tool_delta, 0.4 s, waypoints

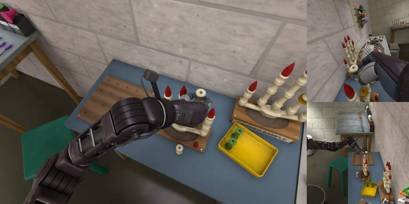R 83 407 249, 36 57 74, 90 0 -44, 5, tips 13 28 104, 13 52 105, 6 38 53, -8 35 48, -18 34 43. Base. Camera 672, -7 86 51, 100 8 0

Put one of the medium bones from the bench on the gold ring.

R439500543500500500495t501510497i502490497m500500500r500500500l500500500 B500500500
